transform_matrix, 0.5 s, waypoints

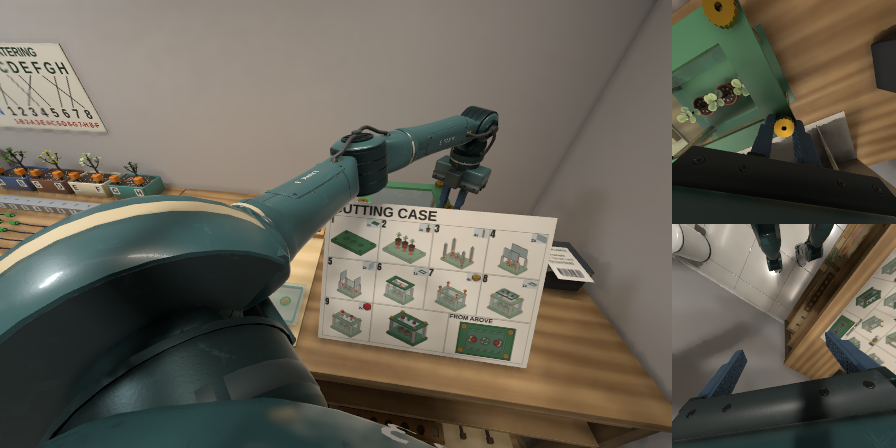R 329 -126 383, 0 0 -100, 0 100 0, 110. L 639 321 169, 0 0 -100, 11 -99 0, 25. Base. Head 53 38. Camera 81 68 542, 47 62 -62, 80 -61 0
right matrix: -1.000 0.000 0.000 0.329 0.000 1.000 0.001 -0.126 0.000 0.001 -1.000 0.383; gripper: 0.110
left matrix: 0.994 0.110 0.003 0.639 0.110 -0.994 -0.003 0.321 0.003 0.003 -1.000 0.169; gripper: 0.025
base: 0.000 0.000 0.000
head: 0.920 0.671

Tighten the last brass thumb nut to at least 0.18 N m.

left matrix: 0.537 -0.844 0.006 0.639 -0.844 -0.537 0.002 0.322 0.002 -0.006 -1.000 0.168; gripper: 0.000
base: 0.000 0.000 -0.001
